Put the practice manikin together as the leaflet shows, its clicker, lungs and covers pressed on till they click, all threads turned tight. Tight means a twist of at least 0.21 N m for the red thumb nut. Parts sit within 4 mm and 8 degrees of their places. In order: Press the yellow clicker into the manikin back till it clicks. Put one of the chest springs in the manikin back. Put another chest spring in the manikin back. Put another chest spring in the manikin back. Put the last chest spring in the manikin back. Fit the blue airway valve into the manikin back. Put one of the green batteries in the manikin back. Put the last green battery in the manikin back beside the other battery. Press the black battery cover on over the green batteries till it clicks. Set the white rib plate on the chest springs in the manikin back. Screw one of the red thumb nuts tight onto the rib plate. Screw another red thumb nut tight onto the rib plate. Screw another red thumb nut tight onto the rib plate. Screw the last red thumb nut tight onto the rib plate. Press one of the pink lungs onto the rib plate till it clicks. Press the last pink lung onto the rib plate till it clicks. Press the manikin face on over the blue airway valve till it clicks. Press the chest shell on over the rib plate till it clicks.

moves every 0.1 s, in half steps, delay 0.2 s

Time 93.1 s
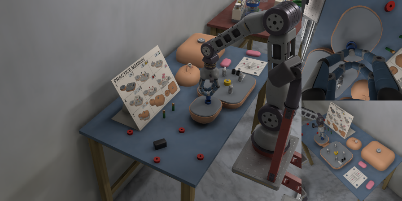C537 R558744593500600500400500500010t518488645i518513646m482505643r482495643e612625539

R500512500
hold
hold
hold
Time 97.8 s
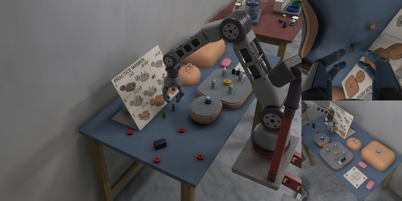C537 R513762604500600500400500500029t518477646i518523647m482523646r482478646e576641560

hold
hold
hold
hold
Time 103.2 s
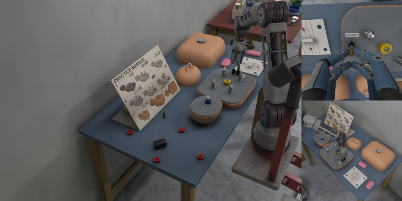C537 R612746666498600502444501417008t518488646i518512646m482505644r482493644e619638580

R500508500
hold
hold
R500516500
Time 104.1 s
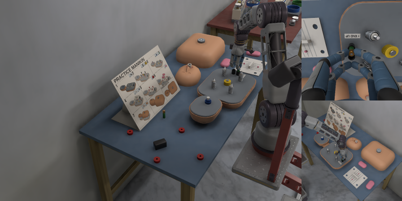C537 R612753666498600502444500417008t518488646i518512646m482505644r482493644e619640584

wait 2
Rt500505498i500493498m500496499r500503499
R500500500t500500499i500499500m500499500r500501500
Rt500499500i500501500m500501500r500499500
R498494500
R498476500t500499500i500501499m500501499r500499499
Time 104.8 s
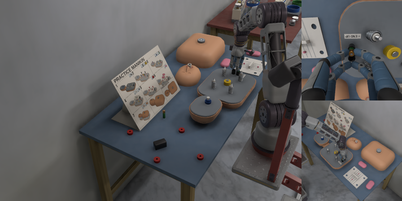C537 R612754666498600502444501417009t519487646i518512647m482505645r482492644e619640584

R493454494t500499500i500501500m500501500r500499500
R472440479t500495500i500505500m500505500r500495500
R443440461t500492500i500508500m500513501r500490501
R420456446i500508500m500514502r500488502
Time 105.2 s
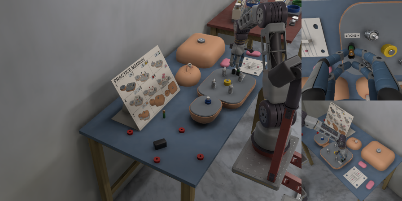C537 R611750666498600502444501417012t519485646i518514646m482507644r482491644e619639582

R407478437m500512502r500490502
R402496435t500498500
R402502435
R404506434
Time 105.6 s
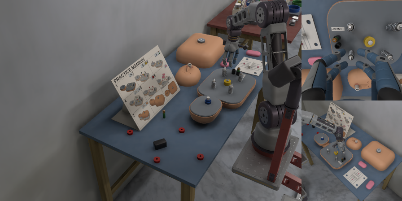C537 R597741656498600502444501417028t519478646i518522646m482520646r482480646e614633571

R404506434
R403508436r500499500
R403508436498500500500
R404508434
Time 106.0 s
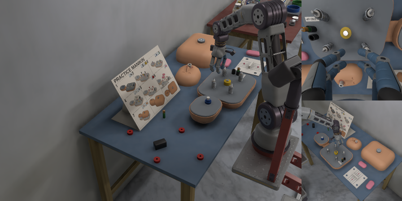C537 R577741642499600502444501417030t519477647i518523646m482522646r482478646e609631564

R402508434
R404506434
R403508436
R403508436
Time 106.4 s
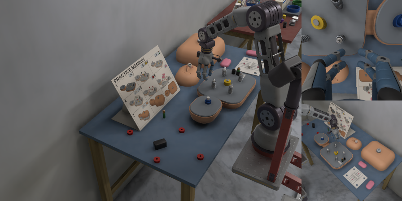C537 R557743629500600502444501417030t519477647i518523646m482522646r482477646e602631559

R402508435498500502500
R402506435
R403508436
R404508434
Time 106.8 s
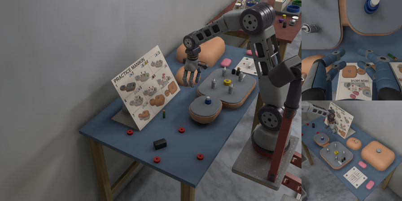C537 R537744615500600501444501417030t519477647i518523646m482522646r482477646e594632556

R404510434
R403514436
R405522438498500500500
R412536442
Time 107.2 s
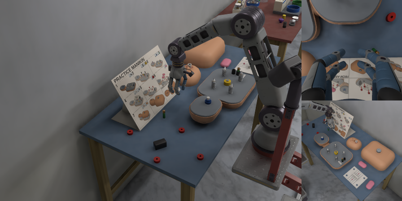C537 R517746602500600501444501417030t519477647i518523646m482522646r482477646e585634554

R423546448
R450548467
R473542484
R493526494
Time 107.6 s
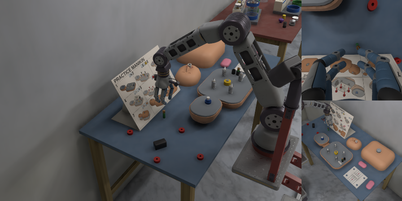C537 R500753590501600500444501417030t519477647i518523646m482522646r482477646e572640553

R498512498
hold
hold
hold
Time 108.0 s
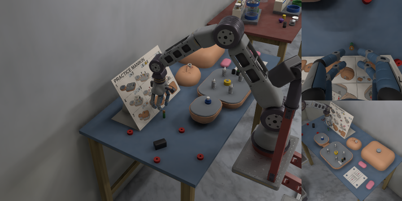C537 R496759587500600500444500417030t519477647i518523646m482522646r482477646e568643553

R502516498
R503530497
R502536498
R500526500
R500516500
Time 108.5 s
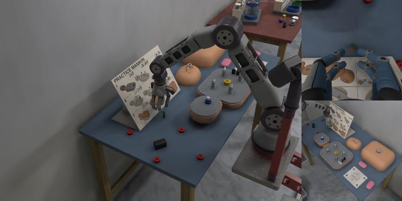C537 R497762587500600500444500417030t519477647i518523646m482522646r482477646e567644554

hold
R500502500
hold
hold
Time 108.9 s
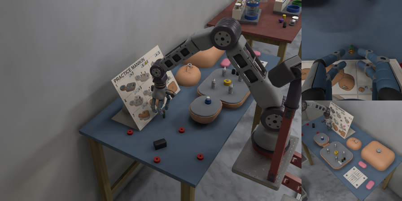C537 R497766587500600500444500417030t519477647i518523646m482522646r482477646e565645554

hold
R502502500t500502500i500499500m500499500r500501500
R502502498t500505500i500495500m500495500r500504500
hold
Rt500505500m500495500r500504500
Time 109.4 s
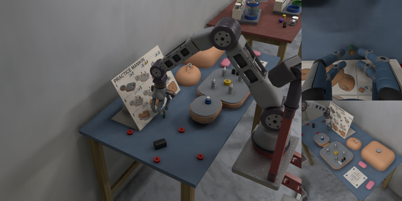C537 R497766587500600500444500417028t519478647i518522646m482522646r482477646e565645554

Rt500505500i500495500m500495500r500504500
Rt500505500m500495500r500504500
Rt500505500i500495500m500495500r500504500
Rt500505500i500495500m500495500r500504500
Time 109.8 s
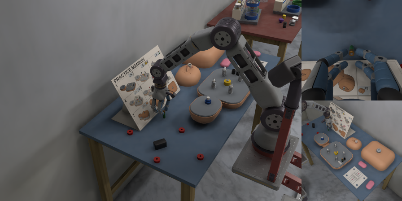C537 R497766587500600500444500417016t519484647i518517646m482516647r482482646e565645554

Ri500495500m500496500r500504500
Rt500499500i500501500r500504500
R500494500t500502499i500498499m500499500r500502500
R500482500t500506498i500493497m500495498r500504498
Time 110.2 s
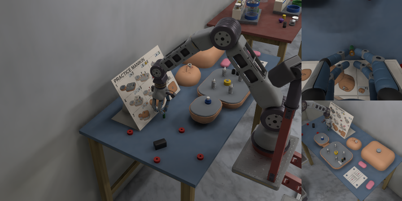C537 R497766587500600500444500417010t519488647i518514647m482511647r482487646e565645554

R502462500t500509496i500487495m500491495r500508496
R507444506t500511496i500484494m500488494r500511495
R528436522t500510496m500491496
R555438541500502500500
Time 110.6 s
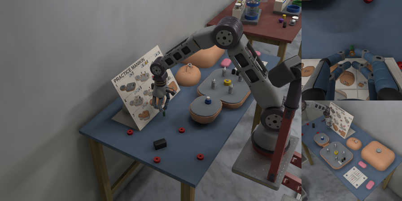C537 R497761587500600500444500417009t519489646i518514647m482505644r482492644e567644554

R576448555500506500500
R582460563500508500500
R586472566500508500500
R588476566500508500500
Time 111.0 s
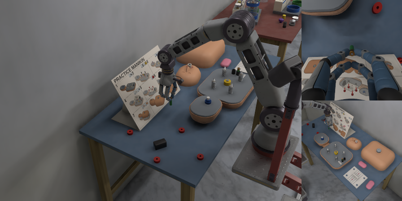C537 R509749596500600500442500419008t519489647i518513647m482505644r482493644e577638553

R590478567500510498500
R588478566500510498500
R588480566500510498500
R588478566500510500500
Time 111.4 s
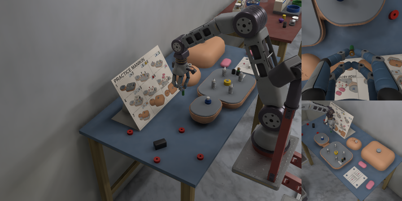C537 R526744610500600500437500423008t519489647i518513647m482505644r482493644e588633556

R588480566500510498500
R588478566500510498500
R585480568500510498500
R587478568500510500500
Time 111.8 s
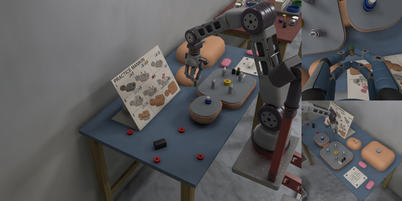C537 R544740623500600500432500427008t519489647i518513647m482505644r482493644e597631558

R588480566500510500500
R588478566500510498500
R588478566500510498500
R588480566500510498500
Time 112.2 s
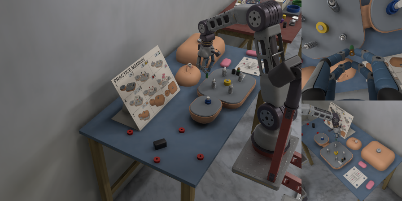C537 R562736637499600499427499432008t519489647i518513647m482505644r482493644e603631561

R588480566502510498500
R585480568502510498500
R588482566500510500500
R587490568500510500500
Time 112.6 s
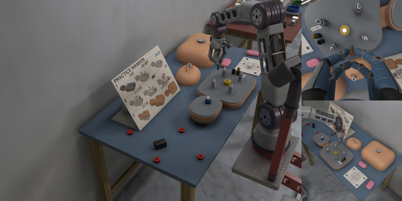C537 R580731651500600500422500437008t519489647i518513647m482505644r482493644e609632566

R588506566500510498500
R582524563500508498500
R569550552500506500500
R549566537500504500500
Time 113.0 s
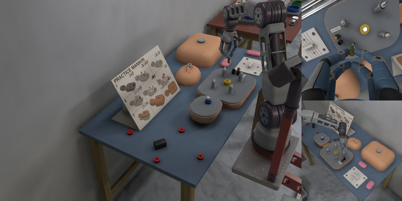C537 R598731665500600500418500443008t519489647i518513647m482505644r482493644e614635575

R526564522
R510548508
R502524500
R500510500
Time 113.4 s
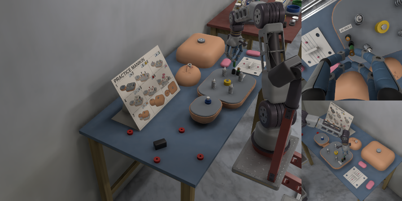C537 R607743671499600499417499445008t519489647i518513647m482505644r482493644e617640584

hold
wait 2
R500504500503500503500
R500508500
R500512500503500503500
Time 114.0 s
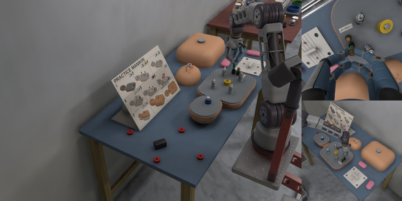C537 R607745671500600500417499445008t519489647i518513647m482505644r482493644e617641586

R500516500
R502516500
R500514500
R500508500
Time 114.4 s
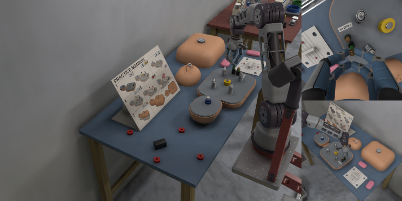C537 R607747671498600502417499445008t519489647i518513647m482505644r482493644e617641585

hold
hold
hold
R500514500
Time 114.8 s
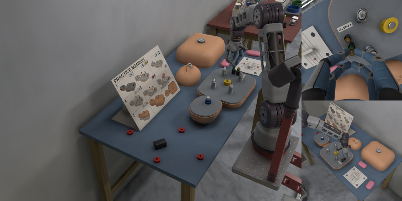C537 R607749672498600502417499445008t519489647i518513647m482505644r482493644e617642586

R500528500
R500532500
R500524500
R500514500
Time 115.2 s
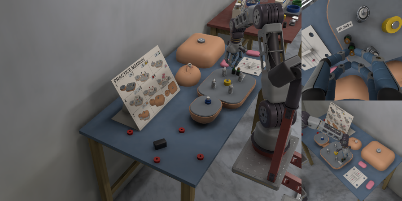C537 R607753672498600502417499445008t519489647i518513647m482505644r482493644e617642587

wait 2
Rt500507497i500489496m500495498r500505498
R500504500t500502499i500496499m500498499r500502499
R500502500t500499500i500501500m500501500r500499500
R500498500
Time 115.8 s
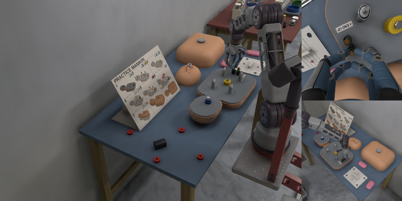C537 R607754672498600502417499445008t519489647i518513647m482505644r482492644e617643588

R498478500t500499500i500501500m500501500r500499500
R497452497i500501500m500501500r500499500
R489426485t500497500i500503500m500503500r500497500
R476414470500496500500t500494500i500506500m500509501r500492501
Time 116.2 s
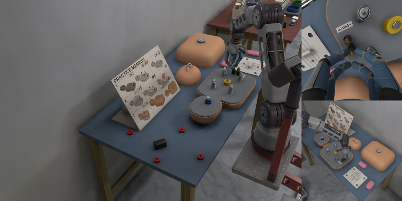C537 R607752672498600502417499445012t519487647i518515647m482506644r482491644e617643588

R457426445500490500500t500490500i500509500m500514502r500488502
R440450428500484500500t500489500i500511500m500517502r500485502
R432478416498480500500t500489500i500511500m500516502r500485502
R429496413498476500500m500511501r500490501
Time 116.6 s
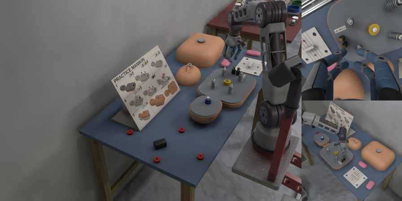C537 R601737664498600502419499441026t519479647i518521647m482516645r482482646e616636578

R427510410498474500500i500504500m500507500
R427514410500472500500
R427518412500472500500
R427520412500472500500
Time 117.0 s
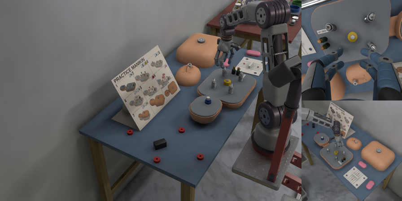C537 R586736646498600501430500428044t519471647i518530647m482529647r482471647e613631564

R427520412500472500500
R429518411498472500500
R429518411498472500500
R427518412500474500500
